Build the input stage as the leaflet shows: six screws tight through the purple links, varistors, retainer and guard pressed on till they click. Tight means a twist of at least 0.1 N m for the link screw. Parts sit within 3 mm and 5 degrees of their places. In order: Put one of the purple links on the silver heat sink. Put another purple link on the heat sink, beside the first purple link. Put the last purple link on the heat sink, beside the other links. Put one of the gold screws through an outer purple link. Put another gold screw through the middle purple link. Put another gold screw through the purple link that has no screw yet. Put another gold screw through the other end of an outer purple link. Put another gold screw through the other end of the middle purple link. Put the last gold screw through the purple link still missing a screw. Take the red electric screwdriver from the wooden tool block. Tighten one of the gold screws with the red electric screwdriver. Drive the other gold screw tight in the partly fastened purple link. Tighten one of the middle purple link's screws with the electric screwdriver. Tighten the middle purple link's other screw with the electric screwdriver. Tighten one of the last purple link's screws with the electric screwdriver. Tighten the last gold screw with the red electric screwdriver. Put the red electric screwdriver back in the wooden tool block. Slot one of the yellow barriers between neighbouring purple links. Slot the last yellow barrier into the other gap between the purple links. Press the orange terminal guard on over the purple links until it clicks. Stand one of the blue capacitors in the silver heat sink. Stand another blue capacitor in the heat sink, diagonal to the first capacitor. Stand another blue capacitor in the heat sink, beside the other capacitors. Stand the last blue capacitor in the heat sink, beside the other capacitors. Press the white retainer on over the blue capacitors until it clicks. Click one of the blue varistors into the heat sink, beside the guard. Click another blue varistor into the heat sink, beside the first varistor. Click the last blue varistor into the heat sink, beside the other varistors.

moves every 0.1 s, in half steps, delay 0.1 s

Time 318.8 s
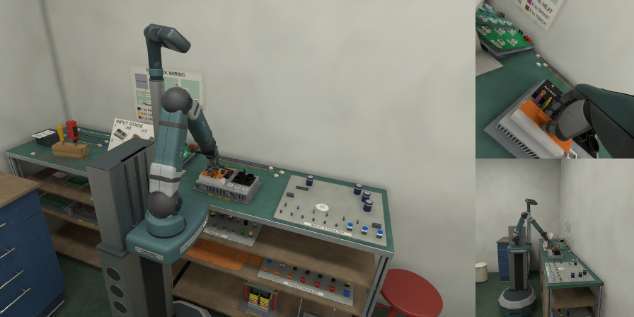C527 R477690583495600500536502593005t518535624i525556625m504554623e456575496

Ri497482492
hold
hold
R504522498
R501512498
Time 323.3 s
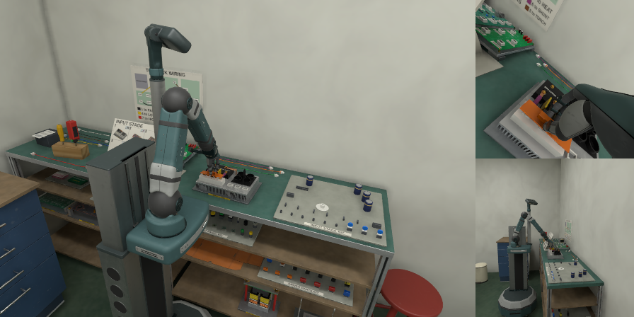C527 R477690583494600500536502593005t517536624i523557625m505555624e455575495

R501528498t504538480i497481491m500484492
R501528498
hold
Ri492484493m497486493
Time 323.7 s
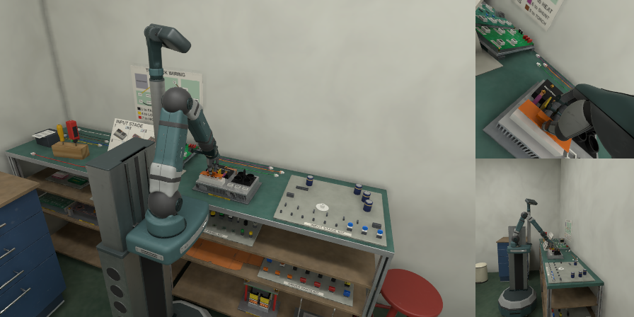C527 R478690583495600500536502593005t520534624i529555625m509554623e456575496

hold
hold
R496520499i496483492
R498510499
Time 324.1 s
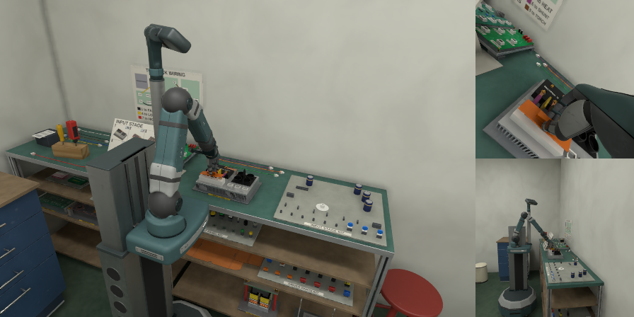C527 R478690583494600500536502593005t519535624i521556625m509555623e456575496

R498502499
R498494499
R500494497
hold
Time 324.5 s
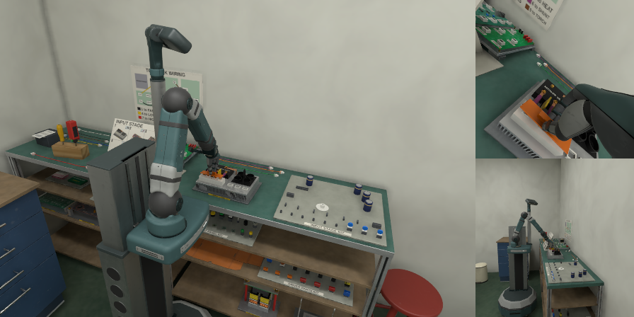C527 R477690583494600500536503593005t519535624i518556625m508555623e455575494

hold
hold
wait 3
R500498500
R500496500
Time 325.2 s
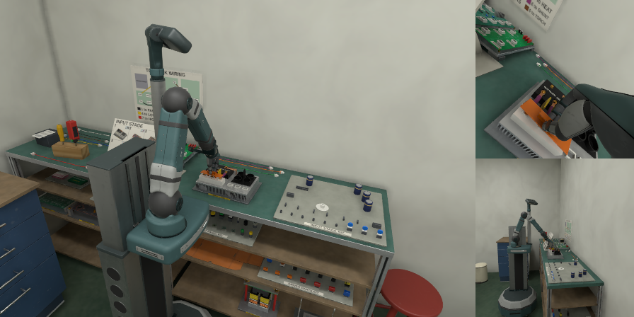C527 R477690583494600500536502593005t519535624i518556625m508555624e455575494

hold
R500498500
hold
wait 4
R500498500t501538480i501482492m497485492
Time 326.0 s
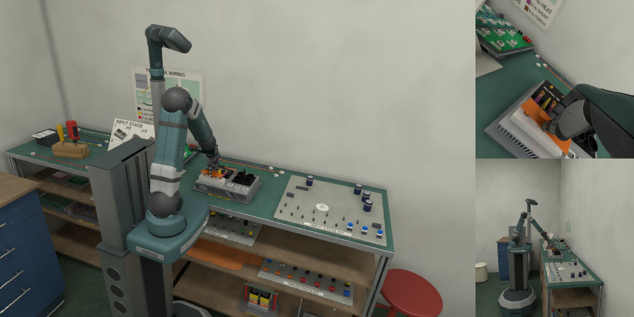C527 R477689583494600500536502593005t519535624i518556625m508555624e455575494

R500496500
hold
hold
hold
